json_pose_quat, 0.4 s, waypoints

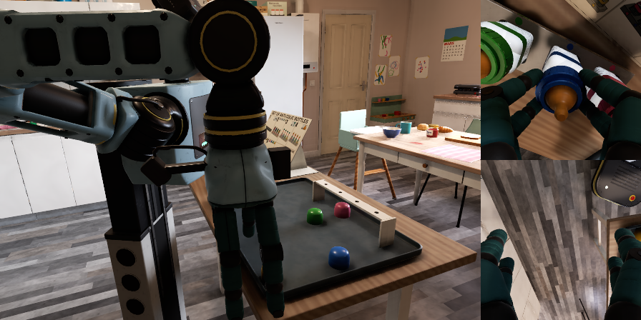R 291 -449 294, 0 0 -100, -34 94 0, 112, tips 19 -66 131, 19 66 131, -19 66 131, -19 -66 131. L 103 711 119, 0 0 -100, 91 -42 0, 36, tips 19 26 130, 19 -26 131, -19 -27 131, -19 27 131. Base. Camera 348 -717 492, -19 94 -29, 98 18 -5
{"right": {"position": [0.291, -0.449, 0.294], "rotation": [0.001, -0.172, 0.985, -0.002], "gripper": 0.112, "thumb": [0.019, -0.066, 0.131], "index": [0.019, 0.066, 0.131], "middle": [-0.019, 0.066, 0.131], "ring": [-0.019, -0.066, 0.131]}, "left": {"position": [0.103, 0.711, 0.119], "rotation": [0.000, -0.842, -0.539, 0.002], "gripper": 0.036, "thumb": [0.019, 0.026, 0.130], "index": [0.019, -0.026, 0.131], "middle": [-0.019, -0.027, 0.131], "ring": [-0.019, 0.027, 0.131]}, "base": [0.000, 0.000, 0.000]}

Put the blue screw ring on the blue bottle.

{"right": {"position": [0.291, -0.448, 0.294]}, "left": {"position": [0.103, 0.711, 0.117], "rotation": [0.002, -0.998, -0.062, 0.001], "gripper": 0.022, "thumb": [0.019, 0.018, 0.129], "index": [0.018, -0.012, 0.128], "middle": [-0.019, -0.011, 0.126], "ring": [-0.020, 0.011, 0.126]}}
